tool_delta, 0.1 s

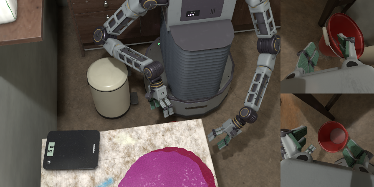R 58 1547 889, 17 84 -51, -52 52 67, 112. L 353 1776 827, -69 64 -35, -72 -62 30, 70. Camera 2075, -3 84 54, 100 3 0

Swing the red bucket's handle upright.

R500501501 L497505532500499501500
